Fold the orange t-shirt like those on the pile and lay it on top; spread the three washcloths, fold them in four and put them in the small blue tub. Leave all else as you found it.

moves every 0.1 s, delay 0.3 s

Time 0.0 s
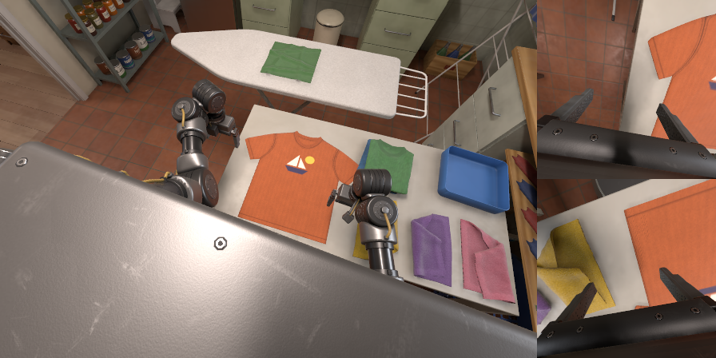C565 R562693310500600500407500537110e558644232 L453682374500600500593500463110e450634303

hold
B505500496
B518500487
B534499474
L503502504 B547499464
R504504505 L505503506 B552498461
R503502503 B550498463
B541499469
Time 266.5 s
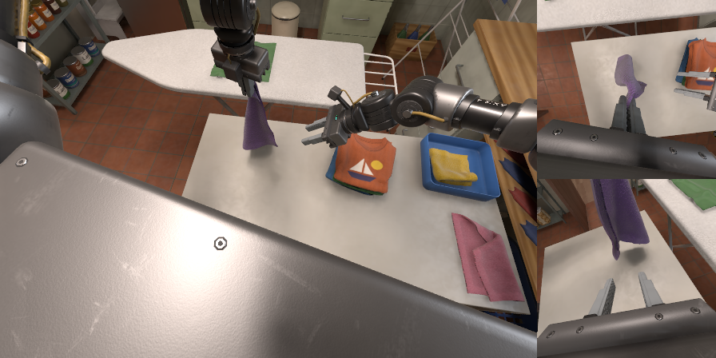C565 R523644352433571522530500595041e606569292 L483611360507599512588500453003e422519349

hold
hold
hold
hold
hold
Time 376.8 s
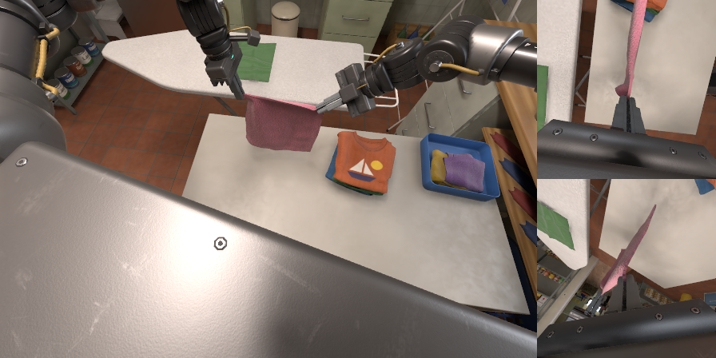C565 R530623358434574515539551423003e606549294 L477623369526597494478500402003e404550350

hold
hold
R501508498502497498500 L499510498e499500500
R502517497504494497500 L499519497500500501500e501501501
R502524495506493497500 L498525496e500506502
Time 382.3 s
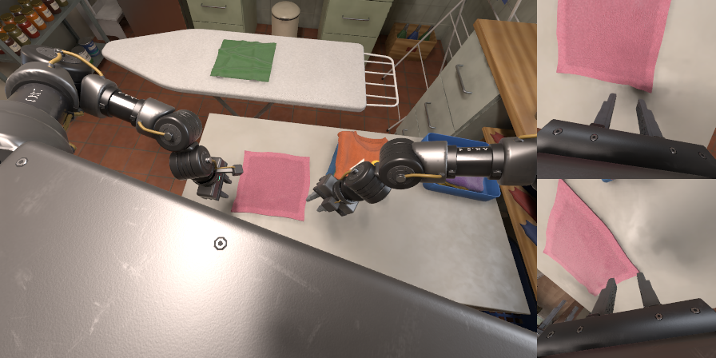C565 R530671309462592510571536440036e609575289 L463672321521597512482515403036e395583340

R499501513494518496500 L504500511497500500500
R498500513494518496500 L505500511497499500500
R497501513494517496500 L506501511497499501500
R498501514495517496500 L506501510497499501500
R497502514495517497503e481499509 L507501510498499501503
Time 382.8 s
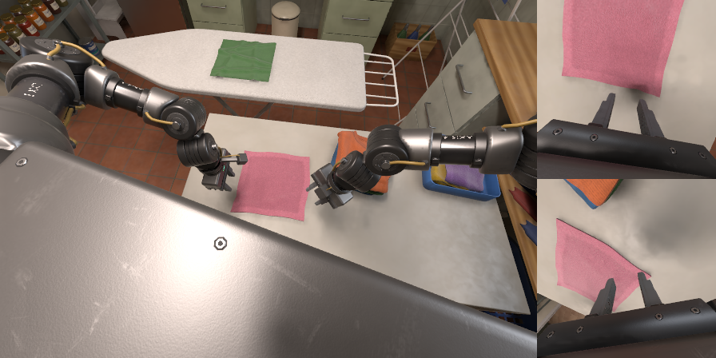C565 R530671315471595511550525417039e603575293 L465672327520598507483510402039e397580342

R497502514494517497500 L506501510498499500500
R496502515494517496500 L506501510497499500500
R495502515494518496500 L507502510
R494502515494518497500 L508502509498500501500
R495503516494517497500 L508503509497500501500
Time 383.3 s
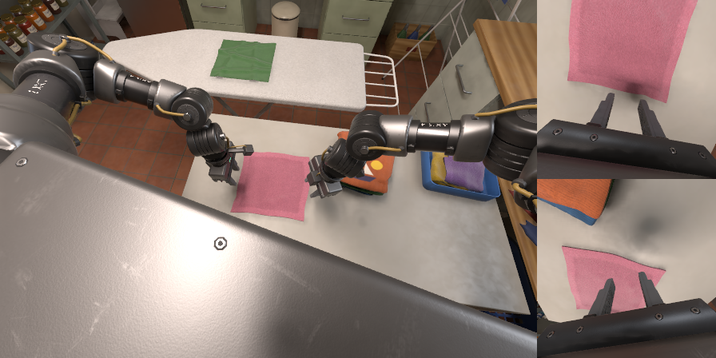C565 R529672322480598508524513404042e594575297 L469673333519598503485506401042e400579344

R495504516495517496500 L508503509497499501500
R494504515495516496503 L507503508498499500503
R495503509497510498500
R498501503499504499500 L501501501
hold
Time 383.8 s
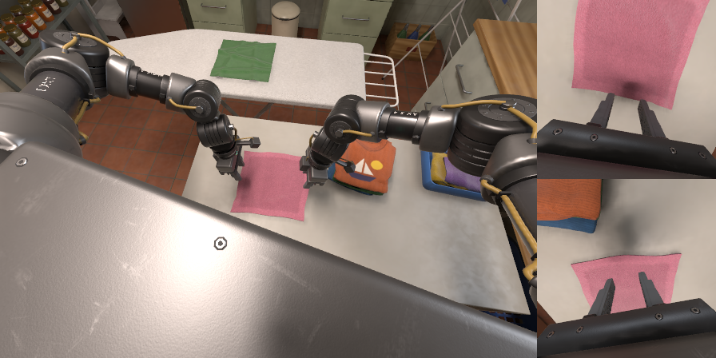C565 R526674330488599503493502400042e582576301 L473674338517598498486501401042e405579345

R501499500
hold
hold
hold
hold
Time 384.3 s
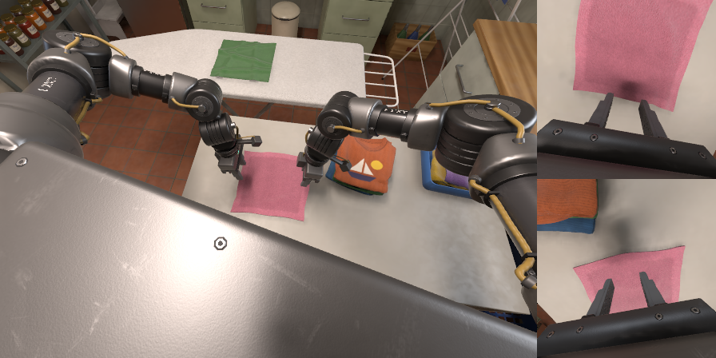C565 R525674332490599502487500401045e577577302 L473675338518598498486500401045e406580346

R501513497 L502512498
R503526494 L503526495
R504534492 L504533494e510519496
R504531493 L503530495
R502520495 L503519497500500500500
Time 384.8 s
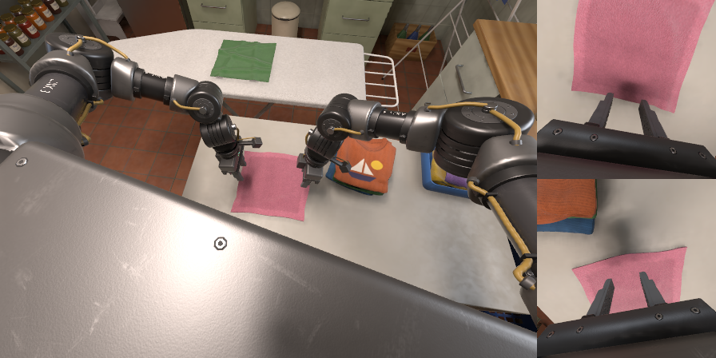C565 R526678332490599502487500401045e578578301 L474678338518598498486500401045e406581346

hold
R500500500 L500500500
hold
hold
R500502500 L500502500
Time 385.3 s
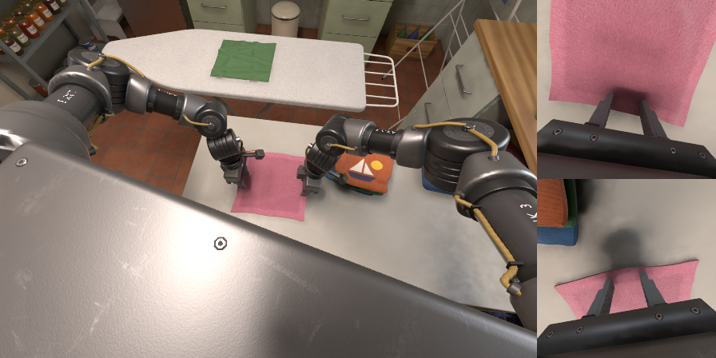C565 R527688329490599502487500401045e576587298 L475688336518598498486500401045e410588344

R500504499 L500504500
R500505499 L500505500
R500505500500500500497 L500504500500500500497
R500504500500500500509 L500504500500500500509
hold
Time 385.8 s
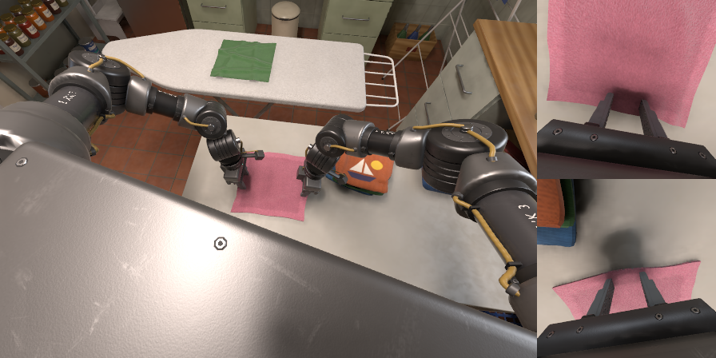C565 R527690329490599502487500401045e576588298 L475690336518598498486500401045e410589343

hold
L500503500
hold
hold
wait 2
R500503500500500500494 L500503500500500500494
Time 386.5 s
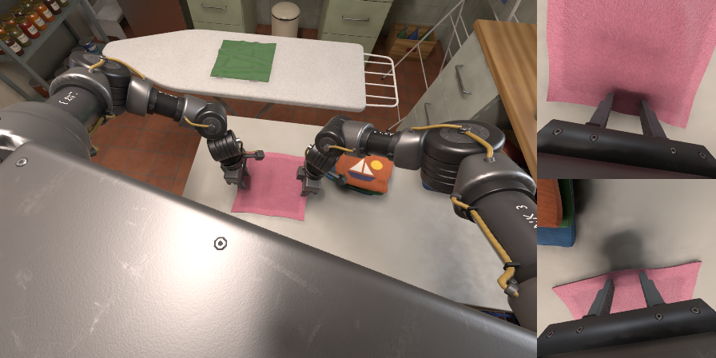C565 R527690330490599502487501401044e576588299 L475690336518598498486500401044e410589344

hold
hold
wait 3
R500503500499500501494 L500503500499500500494
hold
L500503500500500500494
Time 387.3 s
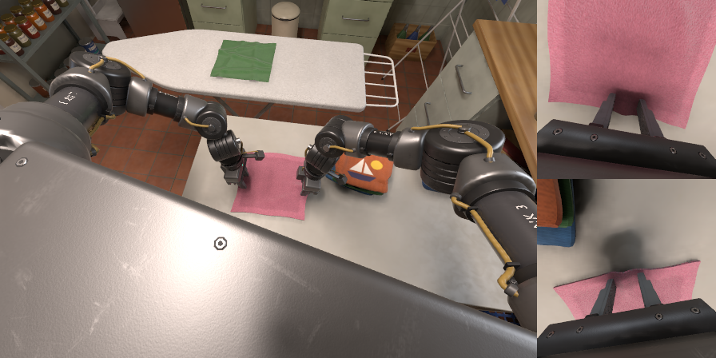C565 R527690330490599502487501401038e576588299 L475690336518598498486500401038e410589344

R500503499500500500500
hold
hold
hold
R500503500500500500493 L500503500500500500493
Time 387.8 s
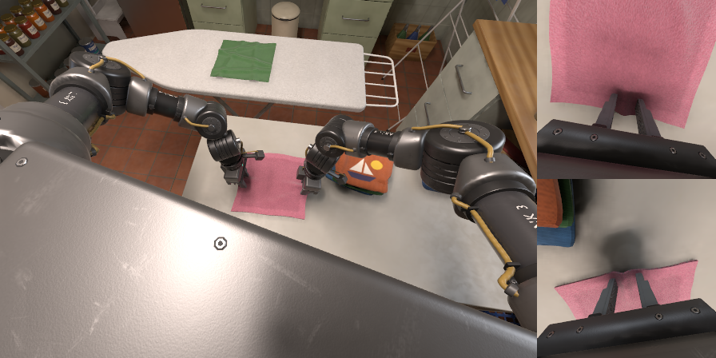C565 R527690330489599502487500401033e576588299 L475690336518598498486500401033e410589344

hold
hold
hold
R500503499499500500494 L500503500499500500494
hold
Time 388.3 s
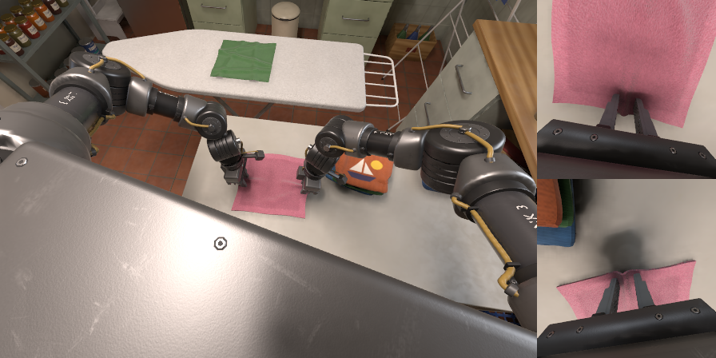C565 R527690330490599502487501401026e576588299 L475690336518598498486500401026e410589344

hold
hold
R500503500500500500494 L500503500500500500493
hold
hold
hold
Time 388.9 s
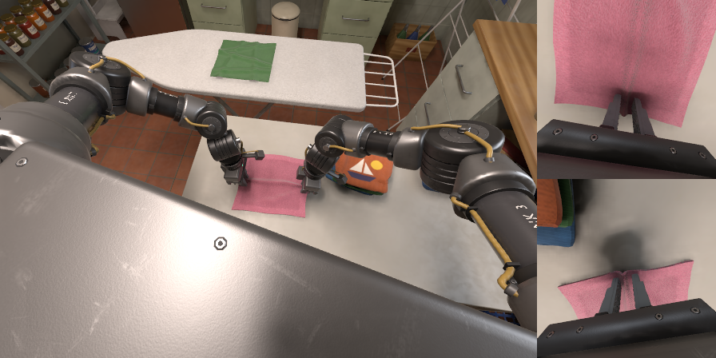C565 R527690330490599501487500401020e575588299 L475690336518598497486500401020e410589344

R500503500500500501493 L500503500500500500493
R500503500500500501493 L500503500500500500493
hold
hold
hold
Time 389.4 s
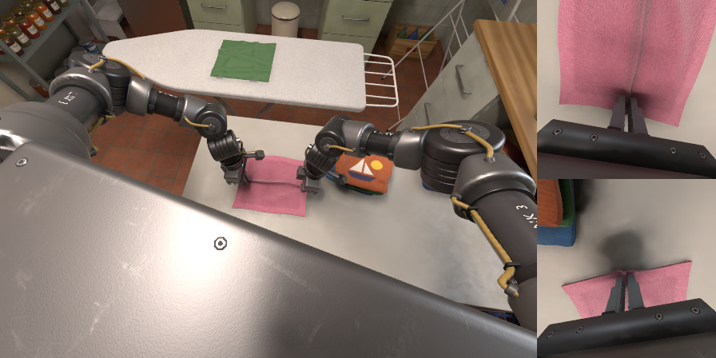C565 R527690330489599502487500401007e576588299 L475690336518598498486500401007e410589344

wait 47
R501489498e504490504 L500490499
R501475497 L500475498
R501465497 L501466498
R500463494 L500464496
R500460490500501500500 L500461494500501501500
R499459487499503500500 L500459491500503501500e500474509
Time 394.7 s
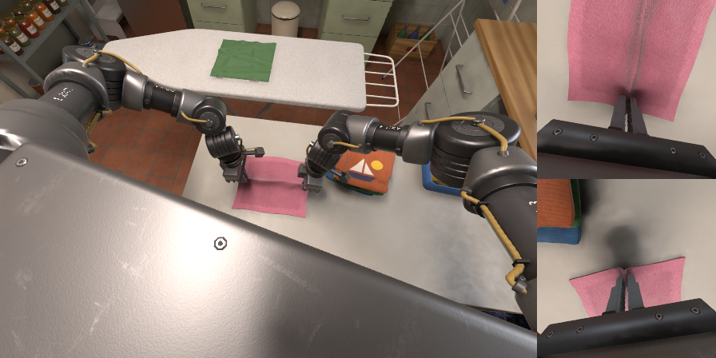C565 R527683328489599502487500401007e578584299 L475683335518598498486500401006e409586344

R499463484499503500500 L500463488500504500500e500475508
R498470481500503500500 L499470485499504500500
R497481476500503500500 L497481481
R495490474 L496490478
R494496470499501500500e500499500 L495496473500501500500
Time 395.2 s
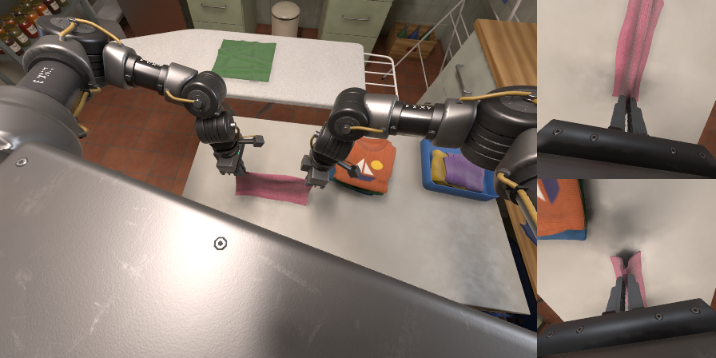C565 R526664322489599502483500401007e585572301 L475664331518598497482500402006e407575348

R494498467499501500500 L495497470500502500500
R494498467 L494498469
R495499469500501500500e494498502 L494498472500501500500
R496499477500501500500 L496499478500501500500
R497500485499501500500 L498500486499502500500
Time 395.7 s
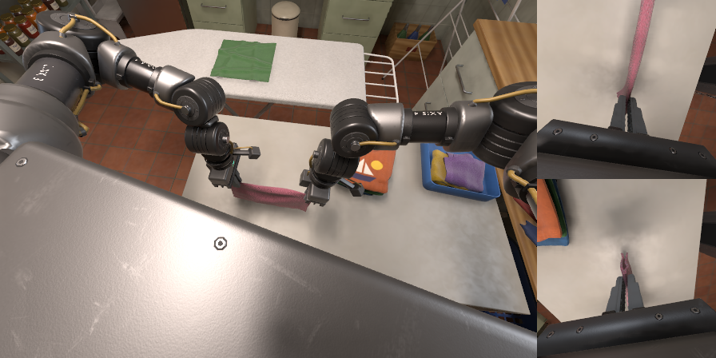C565 R524659308489599502480500402007e588570300 L473659318518598496480500402006e409573348

R499503496496501500500 L500503497497501501500
R501506506494501501500 L501507506494501502500
R503510515493500502500 L503511515493500502500
R505514519493500502500 L504514519492500501500
R505518523493500504500 L505517523492500501500
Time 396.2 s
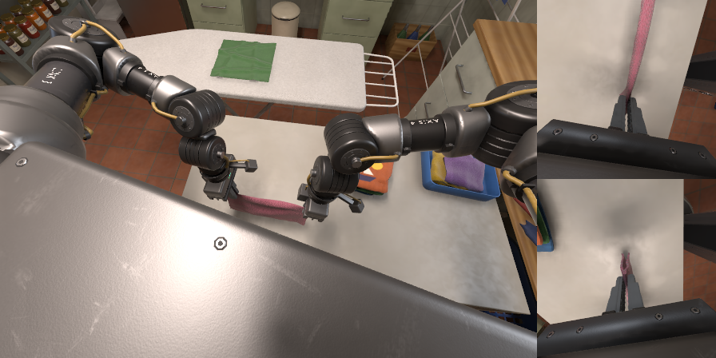C565 R522659300489599500478497402007e586571301 L471660311517598494478498402006e411576349

R506520526493501505500 L506519526492500502500
R506522528493501506500 L507521527492500502500
R507523528493501506500 L507523528492500502500
R506523527494500505500 L506523527493500501500
R505522526495500503500 L505522526494500501500e518506503
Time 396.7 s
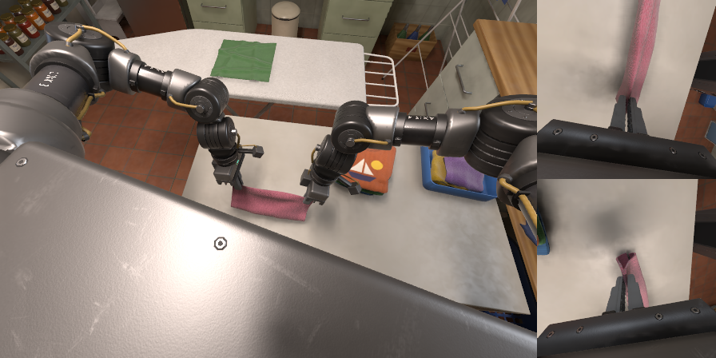C565 R525668311483598487478483404007e588575299 L474668322513597480478483404006e409577347

R504522524495500501500 L505522523495500501500
R504523522495500501500 L505522522495500501500
R505523521495500501500 L504521521495500501500
R505522519495501501500 L504520519496500501500
R503513514 L503513512498500501500
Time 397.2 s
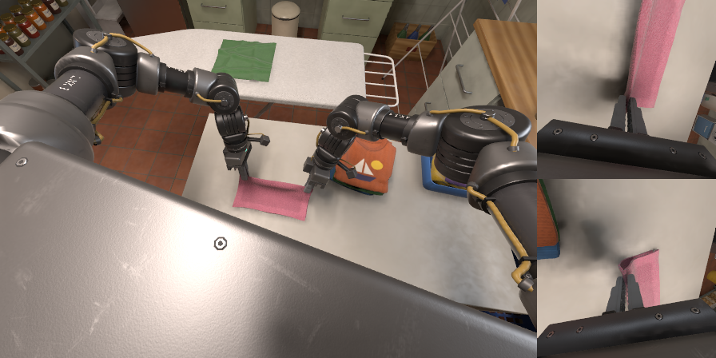C565 R527680324477594476480471406007e579581300 L477680335511594468478471407006e417581348

hold
hold
hold
hold
L500500501
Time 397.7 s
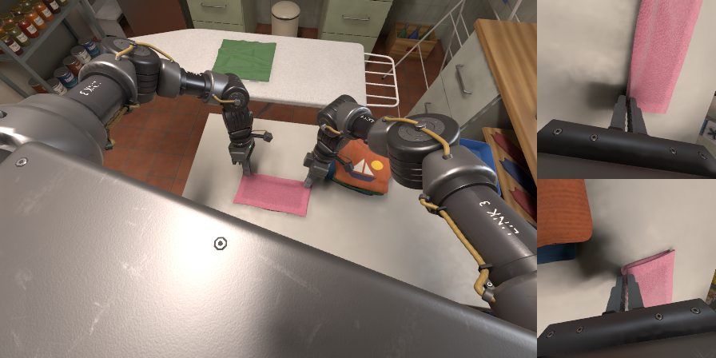C565 R529687330475592471480465408007e561587300 L478686342510592463479466409006e426585348

hold
R500500500500500500503 L500500500500500500504
R501500501 L500500501
R501500502500500500513 L501500502500500500514
R501500504 L501500503
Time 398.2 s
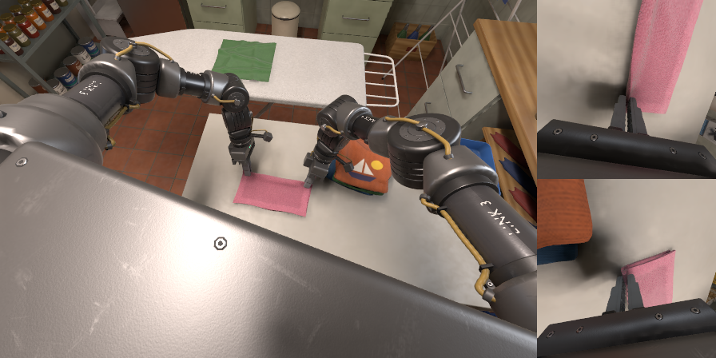C565 R529687331475592471480466408007e561587300 L478686342510593463479466408006e426585348

R501500506500500500516 L502500506500500500503
R502500511e478502499 L502499511
R504500514500500500519e474504498 L503498515500500500503
R503498516e477505496 L503498516
R503496511501498500505e491499501 L503496513500502500505
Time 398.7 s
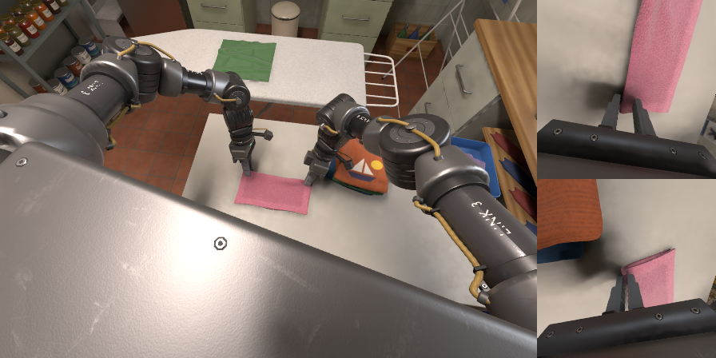C565 R529687333475592471479466408007e557587300 L479686344510592463479466408023e427585349

R501490502504493500500e516485508 L503489508502507499500
R499482492507488500505e542475512 L502481504503512497505
R496471486509485500500e558474509 L502473502504514496500
R495466484509485500505e556478503 L502471501504514496504
R494471483509485501500e545482500 L503475500504515496500
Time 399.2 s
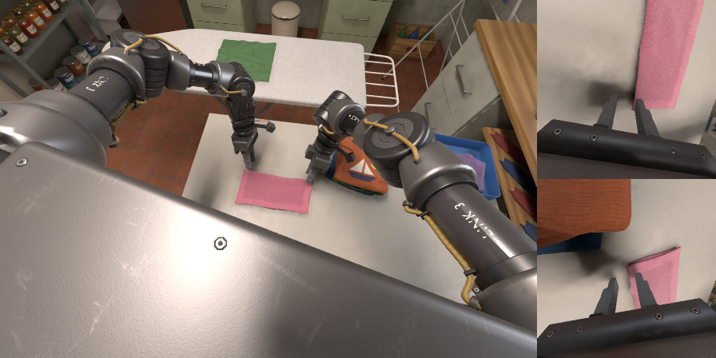C565 R531684337477593473485469406036e552586300 L480683350509593464472468410036e432583350

R493481482509484500500 L503483499503515496500
R492491482508483499500 L504492499501516496500
R490497483508482497500 L505498498500518497503
R489500484508482497500 L507500497500519497500
R488501483508482497504 L508500496500518496500
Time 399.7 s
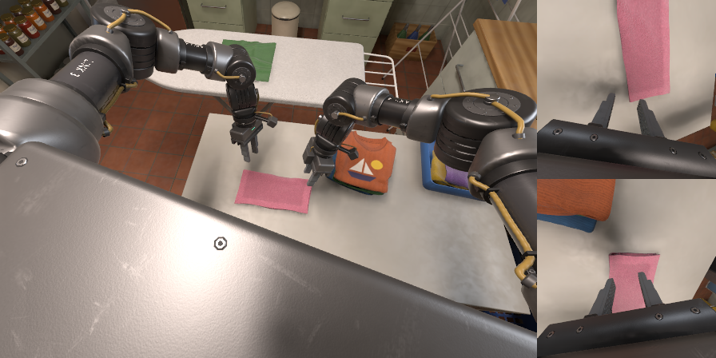C565 R527671329484597483512485402041e576575303 L481671351507594468448476418040e429573353

R486501483508482496500 L509500495499518496500
R484500484508482496500 L510500495500518496503
R483500485508482496500 L511500494500518496500e518494501
R483500486508482496503 L511500494500518496500
R482500487508482496500 L513500494500518496500
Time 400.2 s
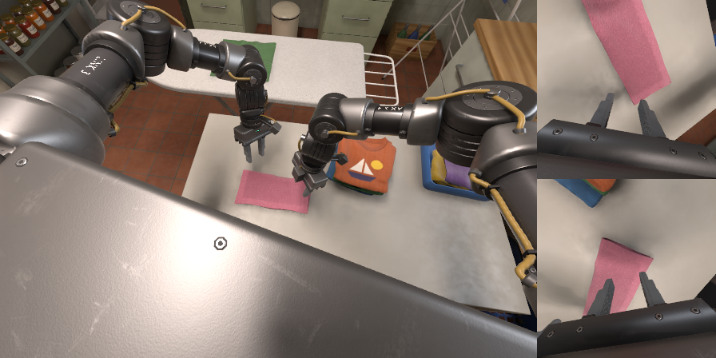C565 R521671321494600494543497410045e575573303 L485671349502594466422480440046e436572353

R482500488508482496500 L513500493500518496503
R483500490509482496500 L513500492500518496500
R483501492509482496503e482507499 L512500493500518496500
R484501495508482497500e483509498 L512500493500518496500
R485501497508483496500e482505499 L512501493500518496500
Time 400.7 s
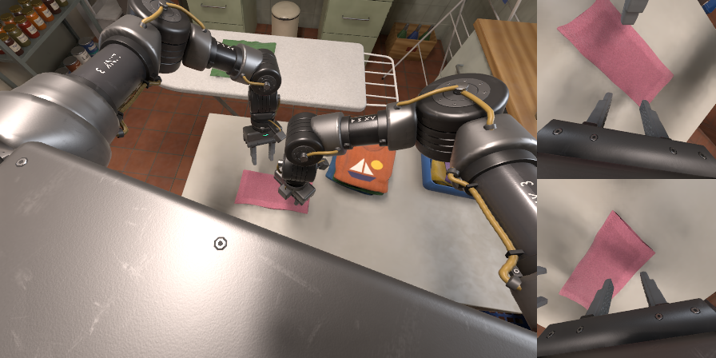C565 R512671314501600508569505428048e565572305 L491672345498594466406486469049e445570353

R486501499508484495500e479507498 L512502492500516496500
R486502500508485493500e477509497 L512502491501514496503
R486503501508485493500e474507496 L511503490502514495500
R488503501506487494500e478506496 L509503491502512496500
R493502500504492496500e491511496
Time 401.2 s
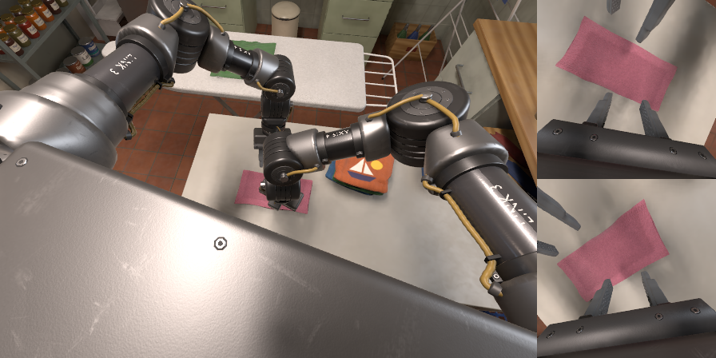C565 R504672312504597523588508454051e555575305 L498672342494594467400493499049e454569352

Re502517495
R499501500501498499500e505518495 L503501499500502499500
R494503502503493497500e496518493 L507503494500507498500
R490504502505490495500e489515493 L508504492501510497500
R492502500504493497500 L505502494501507498500
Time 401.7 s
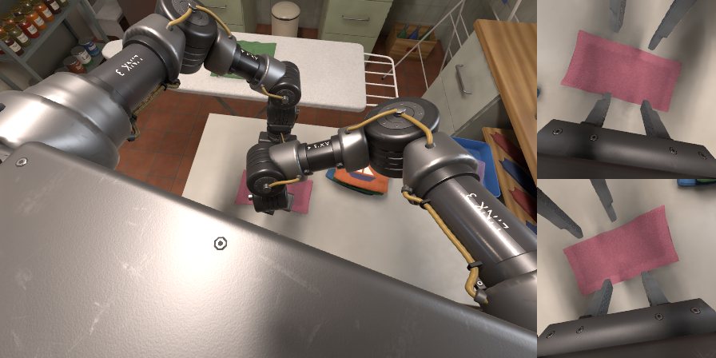C565 R500673313507595531595503469051e549582302 L501673339494595470401498513052e457568351

hold
hold
R501500501500500500500
R501501501 L500501500
R502510501 L500510500
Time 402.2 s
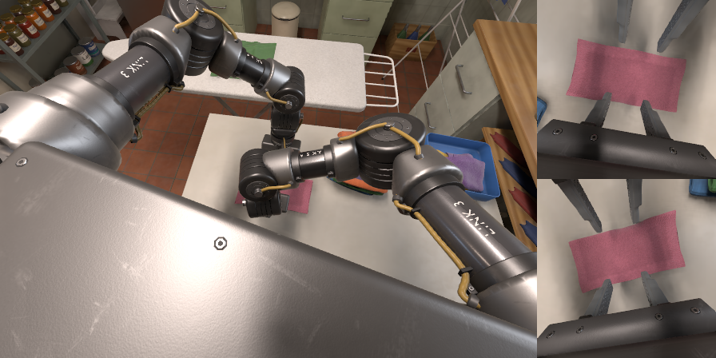C565 R497674313508593537598500478051e546586300 L503674336494596471403500522052e460569351

R503521503 L500521499
R505529504 L500529499
R506530505e509524490 L500530499
R504520503e509521491 L500521499
R502509500
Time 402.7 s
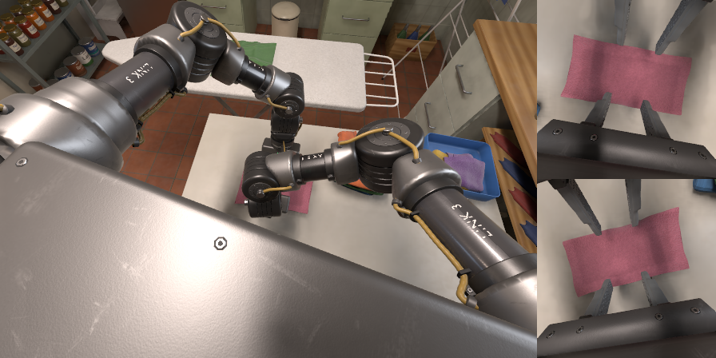C565 R498680314508593536598500478051e547588300 L503680336494596471402500522052e461572350

hold
hold
L500500501
hold
hold
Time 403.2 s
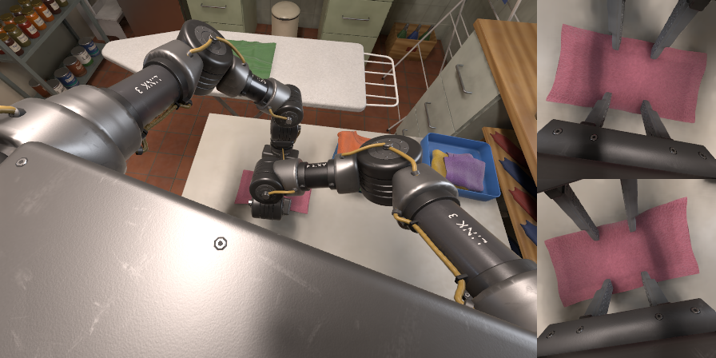C565 R500687315508593537598500478051e549595296 L503687336494596471402500522052e463578348

R500502500 L500502499
R499504500e502508496 L500504499
R500505500e504511494 L500505499
R500505500e504510494 L500505500
R501504500
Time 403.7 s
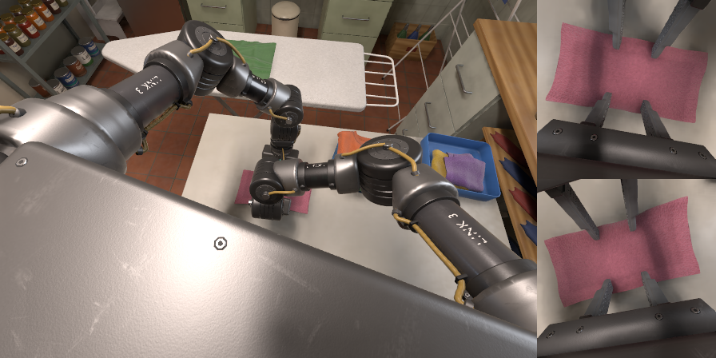C565 R499687315508593537598500478051e549595296 L503688336494596471402500522052e463578347

hold
hold
R501503500500500500495 L500503500500500500494
hold
hold
hold
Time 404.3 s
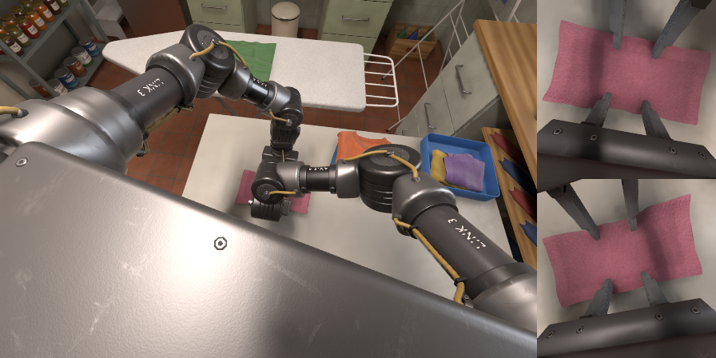C565 R499689315508593537598500478050e551599295 L503689336494596471402500522052e464580347

R501503501499500500493 L500502500500500500493
hold
R501503501500500500493 L500503500500500500493
hold
R500503500500500500493 L499503500500500500493
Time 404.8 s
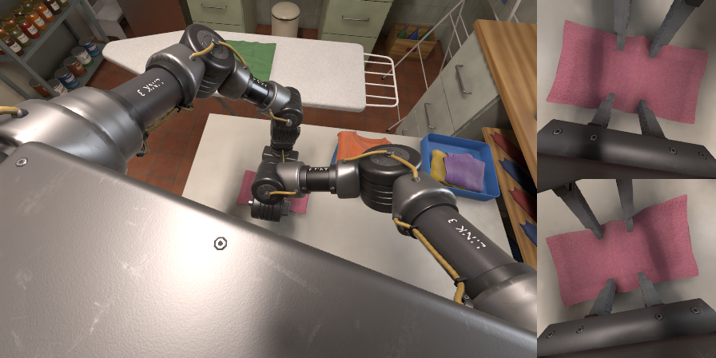C565 R499689315508593537598501478039e551599295 L503689336494596471402500522040e464580347

hold
R500503500500500500493 L499503501500500500493
hold
R501503500499500500493 L500503500500500500492
hold
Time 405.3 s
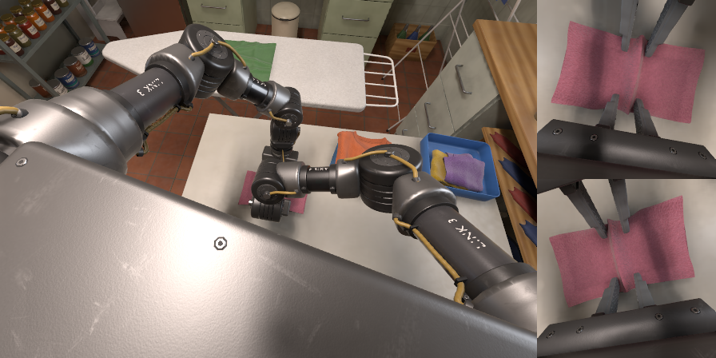C565 R499689315508593537598501478027e551599295 L503689336494596472402501522027e463580347

R501503500499500500492 L499503500500500501492
R501503500500500500492 L499503500500500501492
R501503500500500500493 L499503501500500500494
R501503500500500500493 L499503501500500500494
R501503500499500499493 L499503501500500500494
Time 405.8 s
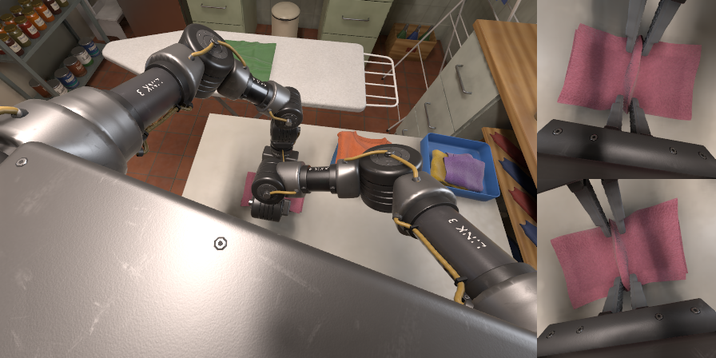C565 R499688315508593537598501478013e551599295 L504689336494596472402501522012e464580347

R501503500499500499494 L499503500500500501494
R501503500499500500494 L499503500500500501494
R501503500500500500494
hold
hold
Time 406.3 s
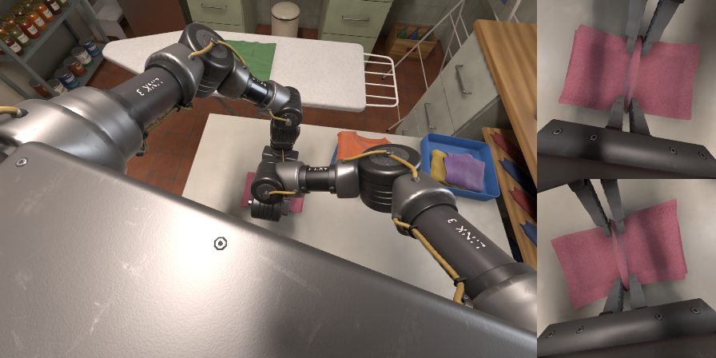C565 R499688315508593537598500478012e550599295 L504689336494596471403501522011e463580347

hold
R501489501 L499489501
R501474501 L499475501
R501466502e500480511 L500466502
R501465501e498475513 L500464502500499500500
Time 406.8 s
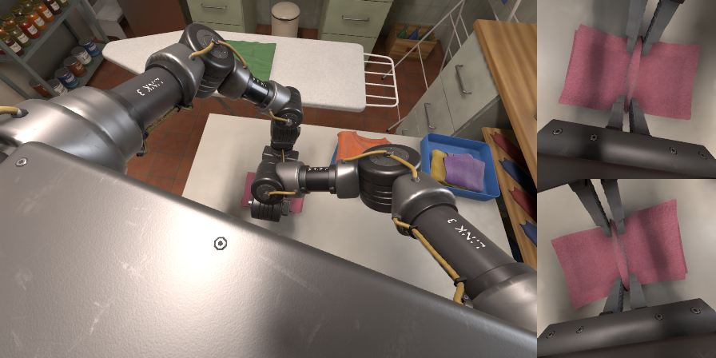C565 R499688315508592537598500478012e550599295 L504689336494596471403501522011e464580347

R501463502500496500500e501472513 L500462503500496500500
R503463503500493499500e506470513 L498463503499493500500
R505466504499491499500e510471512 L498466505499491500500
R506471505499490500500e514473510 L497471507500489500500
R507479507500486500500 L495479508500486501500
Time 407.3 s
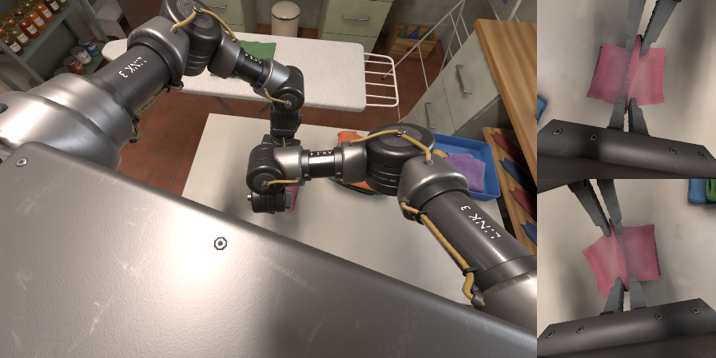C565 R500672316507593537598501480011e551589300 L503672337495596472402500520008e458568351

R508486509500482500500 L495485508500483500500
R510491510500481500500 L495491508500481500500
R510494512500481500500 L495494509500480500500
R510496512500480500500 L494497508499480500500
R509498512500480501500 L495498508499480500500e481500501
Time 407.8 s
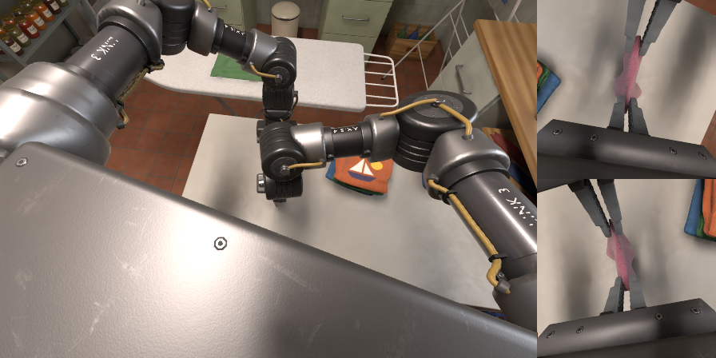C565 R503659319499593537600500503011e560577304 L501659340501596471400500498008e449560354

R509499513500480501500 L495499507500480500500e482501501
R509499514500481500500 L496499507500481500500
R509499514501481500500 L496499506500481500500
R508499514501480501500 L496500505500480500500
R507500514500480500500 L495501504500480500500
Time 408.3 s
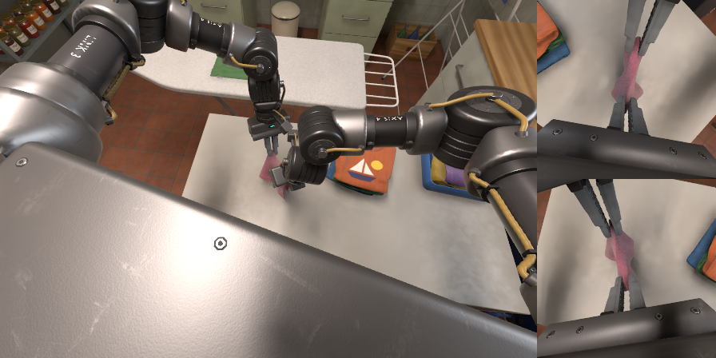C565 R508657325486593535593500537010e576574303 L499657344511595472407500464008e438560355

R507500514500480500500 L496500504500480500500
R507500514500480500500 L497500504500481500500
R507501515500481500500 L497501503500481500500
R507501515500481500500 L497501503500480500500
R506502515500481500500 L498501502500480500500
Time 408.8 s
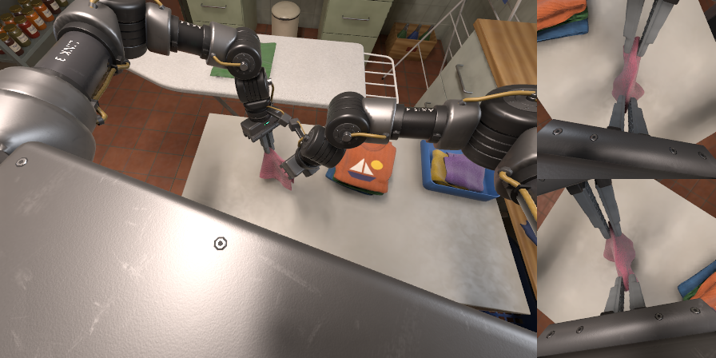C565 R512656333475593528575500566010e586572301 L496657347520595478425500434008e428563354

R505501514500481500500 L498502501500482500500
R504501515500482500500 L499502500500483500500
R504502513501483500500 L499502500500483500500
R503503509501484500500 L499503499500483500500e494504498
R501506502503487499500 L498505495502487499500
